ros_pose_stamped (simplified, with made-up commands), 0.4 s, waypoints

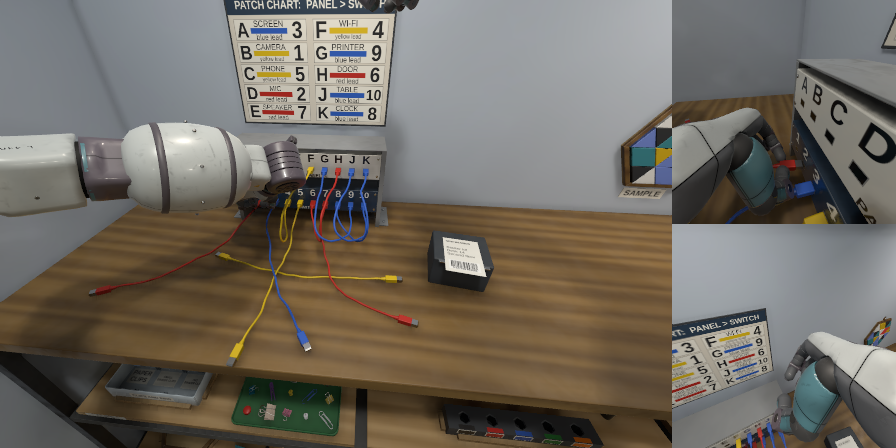R 838 -132 501, 41 34 -84, 64 -77 0, 14, tips 24 34 133, 26 82 136, 9 54 93. L 943 153 75, 54 -6 -84, -15 -99 -2, 1, tips 24 -41 133, 27 -71 136, 9 -56 79. Base. Head -5 34. Camera 262 -8 461, 83 -7 -56, -9 -100 0
right_pose: {position: {x: 0.8379, y: -0.1315, z: 0.5012}, orientation: {x: -0.903, y: -0.326, z: -0.264, w: 0.095}}
right_gripper: {position: 0.0136}
right_thumb: {thumb_x: 0.0240, thumb_y: 0.0345, thumb_z: 0.1331}
right_index: {index_x: 0.0256, index_y: 0.0825, index_z: 0.1356}
right_middle: {middle_x: 0.0085, middle_y: 0.0545, middle_z: 0.0929}
left_pose: {position: {x: 0.9427, y: 0.1527, z: 0.0750}, orientation: {x: 0.957, y: -0.075, z: 0.280, w: 0.011}}
left_gripper: {position: 0.0015}
left_thumb: {thumb_x: 0.0239, thumb_y: -0.0415, thumb_z: 0.1330}
left_index: {index_x: 0.0270, index_y: -0.0706, index_z: 0.1359}
left_middle: {middle_x: 0.0086, middle_y: -0.0560, middle_z: 0.0793}
base: {forward: 0.0000, left: 0.0000, turn_left: 0.000}
head: {pan: -0.086, tilt: 0.592}

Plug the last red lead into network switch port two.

right_pose: {position: {x: 0.8385, y: -0.1314, z: 0.5011}, orientation: {x: -0.903, y: -0.326, z: -0.265, w: 0.095}}
right_gripper: {position: 0.0132}
right_thumb: {thumb_x: 0.0239, thumb_y: 0.0351, thumb_z: 0.1331}
right_index: {index_x: 0.0252, index_y: 0.0817, index_z: 0.1354}
right_middle: {middle_x: 0.0083, middle_y: 0.0545, middle_z: 0.0933}
left_pose: {position: {x: 0.9497, y: 0.1522, z: 0.0750}, orientation: {x: 0.957, y: -0.074, z: 0.281, w: 0.011}}
left_gripper: {position: 0.0000}
left_thumb: {thumb_x: 0.0260, thumb_y: -0.0545, thumb_z: 0.1280}
left_index: {index_x: 0.0300, index_y: -0.0577, index_z: 0.1290}
left_middle: {middle_x: 0.0086, middle_y: -0.0560, middle_z: 0.0784}
base: {forward: 0.0001, left: 0.0000, turn_left: 0.000}
head: {pan: -0.085, tilt: 0.592}
